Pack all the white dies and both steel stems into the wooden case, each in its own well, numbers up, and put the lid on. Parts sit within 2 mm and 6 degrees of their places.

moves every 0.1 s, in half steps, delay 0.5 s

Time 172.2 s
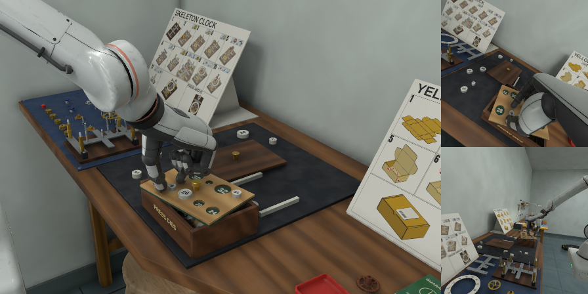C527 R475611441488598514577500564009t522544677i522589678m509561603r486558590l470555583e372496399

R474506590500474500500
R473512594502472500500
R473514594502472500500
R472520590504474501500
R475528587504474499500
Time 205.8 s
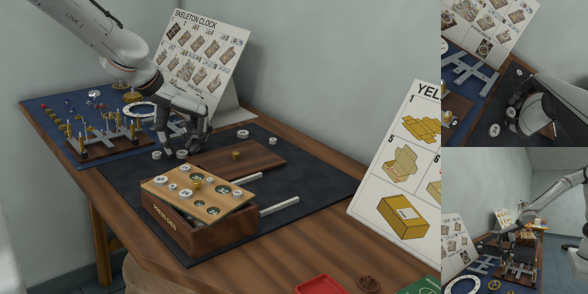C527 R474628507499600500587501550033t522539677i534594678m509594678r486557594l470555585e397501422

Ri500495500
Rt499500500i500495500m500499500
Rt500502499i500499499m500499499
Rt500505498i499499499m500498499r500500496l500500497
Rt501505499l501500496
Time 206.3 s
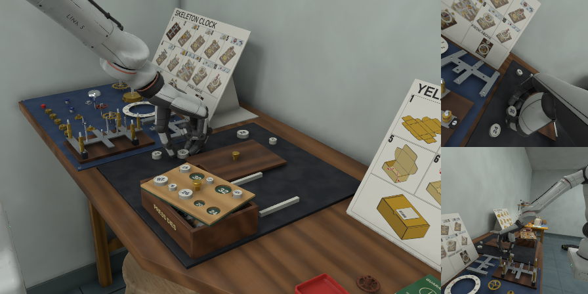C527 R474629507499600500587500550026t522544676i534591678m509592678r486557593l470556584e398501422

Rr500500496
Rr500501496l501501497
Rl500501497
hold
hold
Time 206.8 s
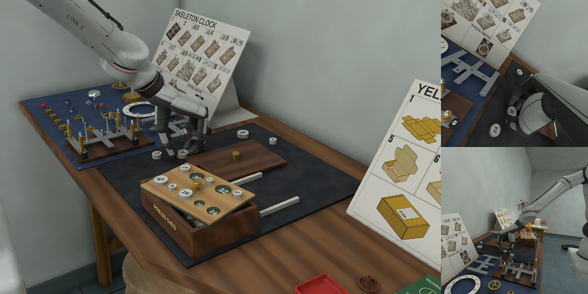C527 R474629507499600500587500549023t521545676i534588678m509590678r486557592l470556583e398501422

R499482496
R500462490r499501499
R506444471t500504499i500498500r499501498l500501499
R512438447
R514444425
